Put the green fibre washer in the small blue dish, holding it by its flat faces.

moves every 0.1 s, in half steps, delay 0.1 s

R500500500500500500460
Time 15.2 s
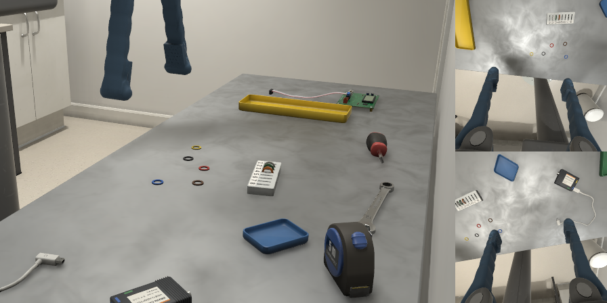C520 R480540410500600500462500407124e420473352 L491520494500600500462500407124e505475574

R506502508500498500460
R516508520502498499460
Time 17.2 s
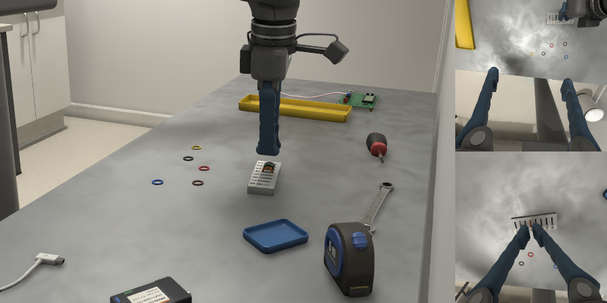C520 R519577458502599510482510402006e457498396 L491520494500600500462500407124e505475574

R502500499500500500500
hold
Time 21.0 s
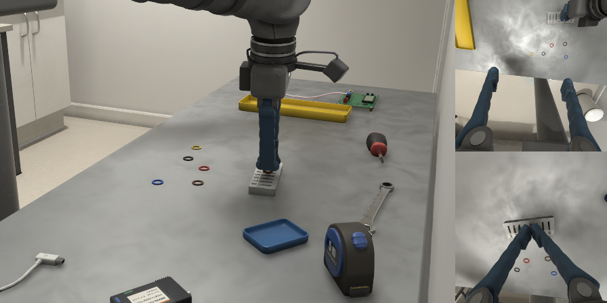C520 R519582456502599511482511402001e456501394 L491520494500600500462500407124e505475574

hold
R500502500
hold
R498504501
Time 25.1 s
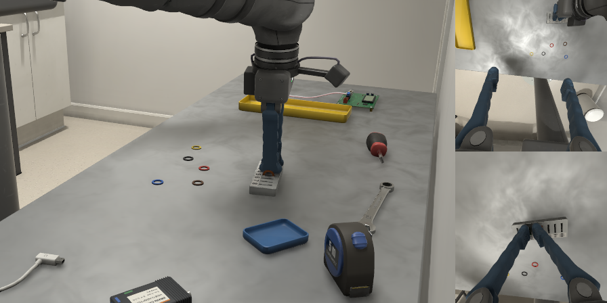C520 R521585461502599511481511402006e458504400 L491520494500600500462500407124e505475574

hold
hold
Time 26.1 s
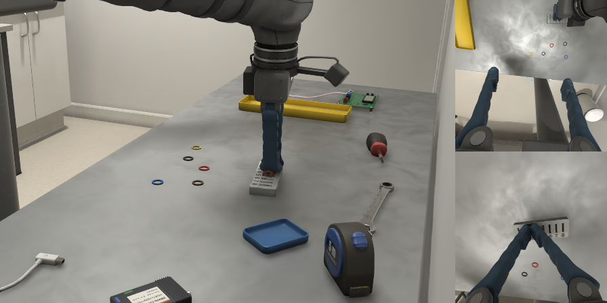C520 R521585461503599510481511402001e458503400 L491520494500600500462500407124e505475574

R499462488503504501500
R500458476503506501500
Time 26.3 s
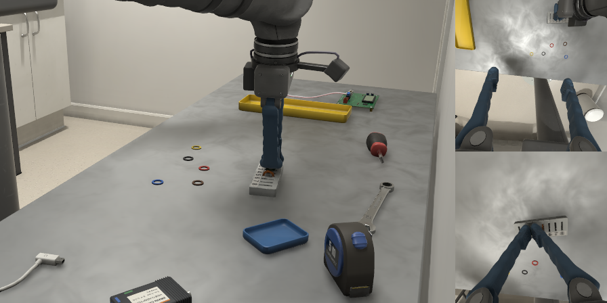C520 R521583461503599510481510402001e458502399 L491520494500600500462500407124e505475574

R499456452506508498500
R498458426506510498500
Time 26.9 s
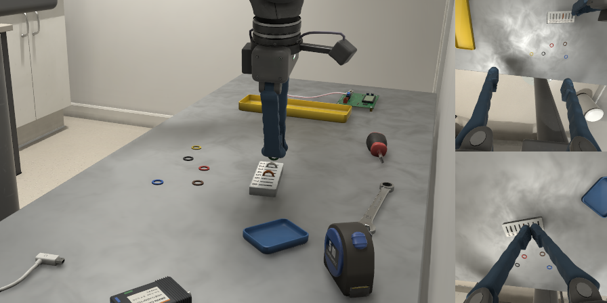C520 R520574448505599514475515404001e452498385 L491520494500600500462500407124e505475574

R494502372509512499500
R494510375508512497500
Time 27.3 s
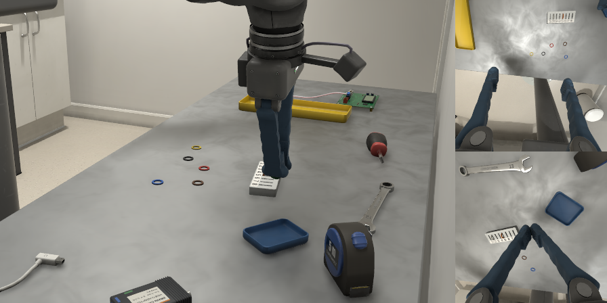C520 R520573425507598519467521408001e443499372 L491520494500600500462500407124e505475574

R496534425506512498500
R497532451505510497500
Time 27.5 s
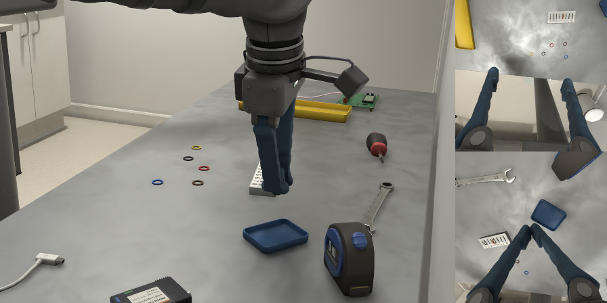C520 R519575417509597521464523410001e439500367 L491520494500600500462500407124e505475574

R500524476
hold
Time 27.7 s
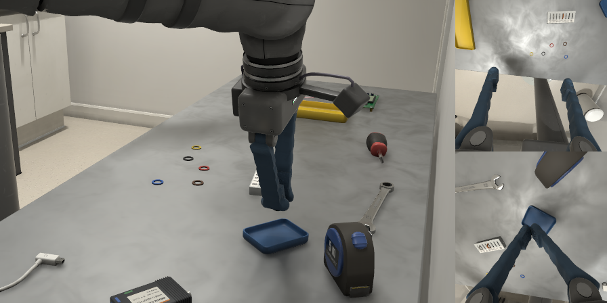C520 R519578411510597523461525411001e436502365 L491520494500600500462500407124e505475574

hold
R500502500
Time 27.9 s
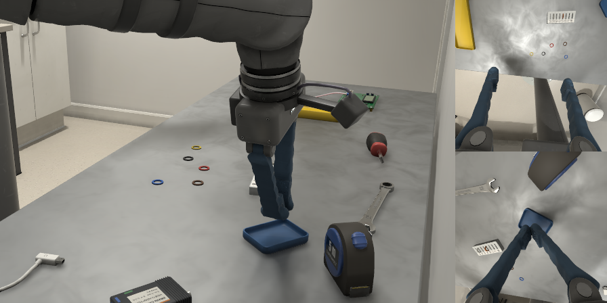C520 R519579410511597523460526412001e435503365 L491520494500600500462500407124e505475574

hold
hold
R498516501501500502500
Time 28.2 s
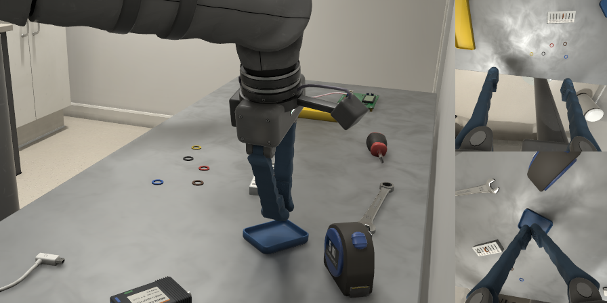C520 R519580410511597523460526412001e435503365 L491520494500600500462500407124e505475574

R498528501
R498534501501498502500
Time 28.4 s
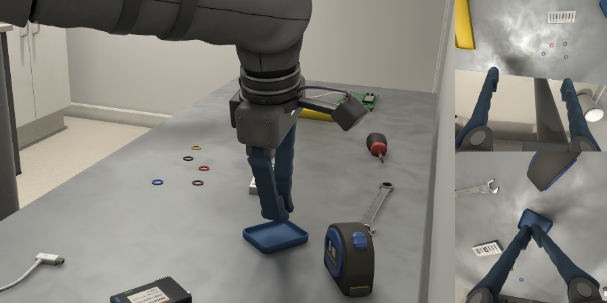C520 R519581410511597523460526412001e435503365 L491520494500600500462500407124e505475574

R498528501
R500518500
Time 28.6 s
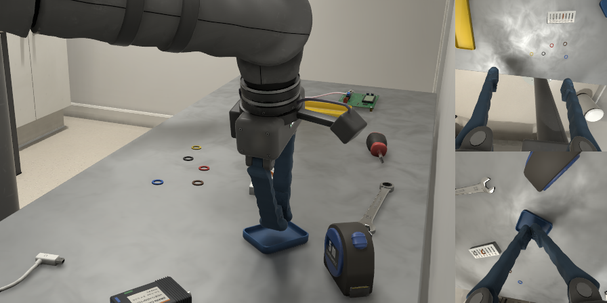C520 R519584410510597524460526412001e435505365 L491520494500600500462500407124e505475574

R500510500500500500510
R500504500500500500507
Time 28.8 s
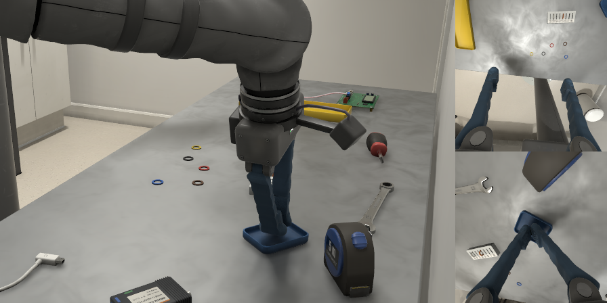C520 R519585410510597524461526412001e435506366 L491520494500600500462500407124e505475574

R500502500
hold
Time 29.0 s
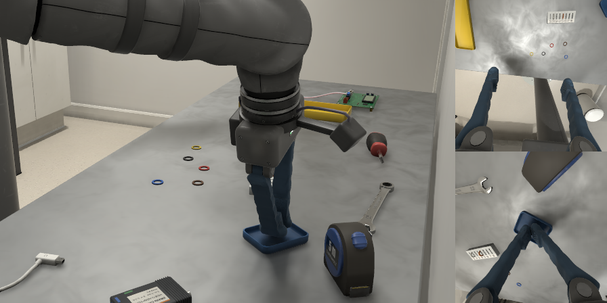C520 R519585410510597524461526412001e435506366 L491520494500600500462500407124e505475574

hold
hold
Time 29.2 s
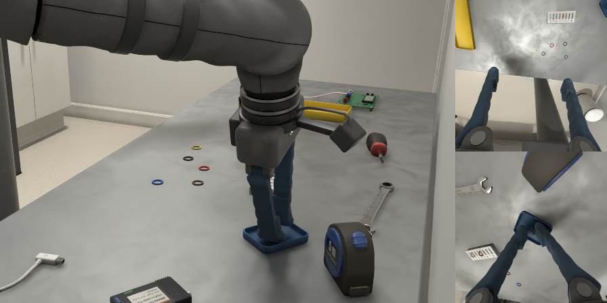C520 R519585410510597524461526412013e435506366 L491520494500600500462500407124e505475574

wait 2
R500488500
R499474498
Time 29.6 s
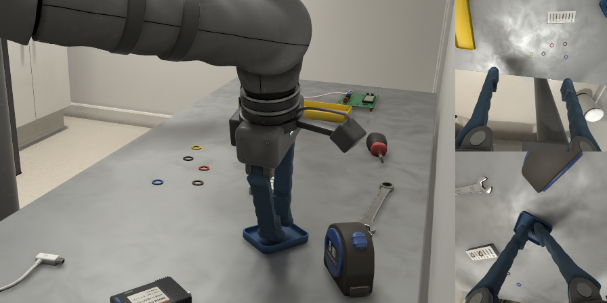C520 R519585410510597524461526412013e435506366 L491520494500600500462500407124e505475574

R498452497
R493432493500500500540
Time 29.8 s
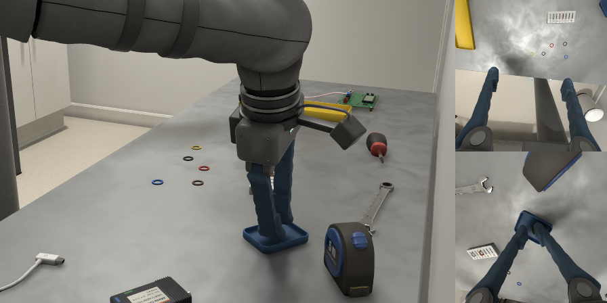C520 R519584410510597524460526412013e435505366 L491520494500600500462500407124e505475574

R482414481500500500540
R467404470500500500540e465454461
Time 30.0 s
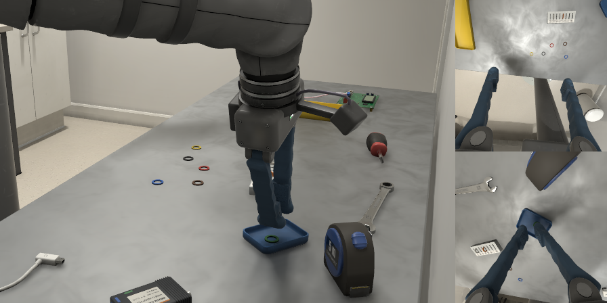C520 R518579410510597524461526412013e435503364 L491520494500600500462500407124e505475574

R460412460500500500540
R458430461
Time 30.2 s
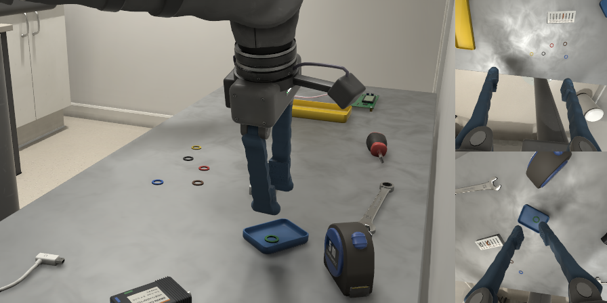C520 R516572408511597524461526412045e432498361 L491520494500600500462500407124e505475574

R470458470501500502500
hold
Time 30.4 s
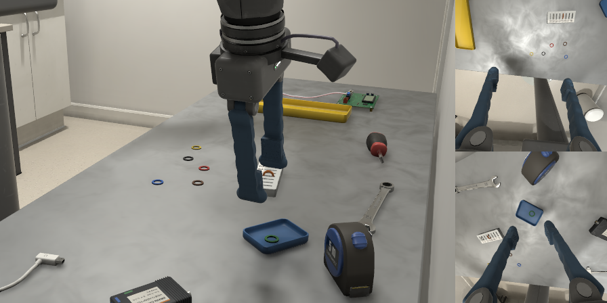C520 R513565404511597523461526412053e429496358 L491520494500600500462500407124e505475574

hold
hold
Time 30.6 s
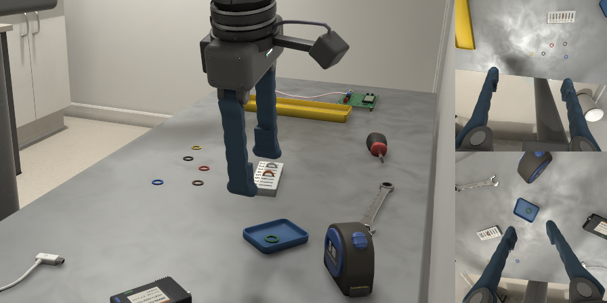C520 R511563403511597524460526412060e426494356 L491520494500600500462500407124e505475574

hold
hold
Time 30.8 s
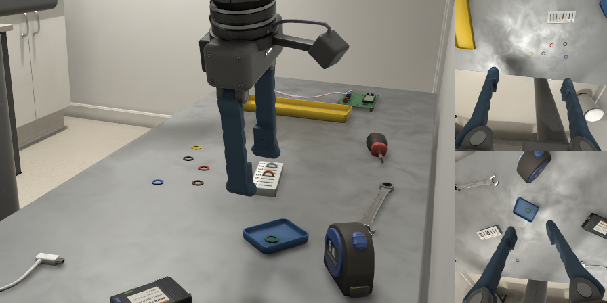C520 R511562402510597524460526412060e426494356 L491520494500600500462500407124e505475574

hold
hold
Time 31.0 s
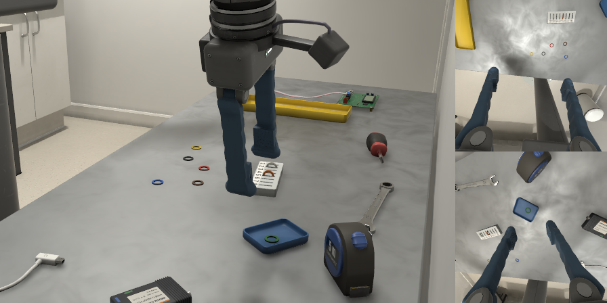C520 R511563402510597524460526412060e426494356 L491520494500600500462500407124e505475574

hold
hold
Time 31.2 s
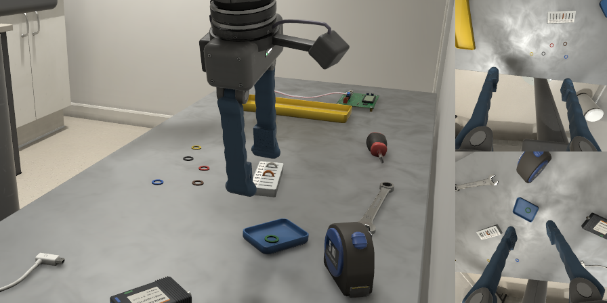C520 R511563402510597524460526412060e427494356 L491520494500600500462500407124e505475574

hold
hold
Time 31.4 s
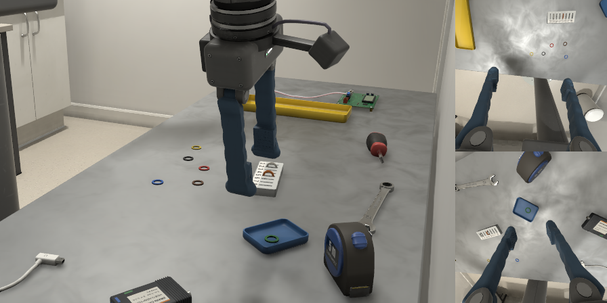C520 R511563402510597524460526412060e427494356 L491520494500600500462500407124e505475574

done
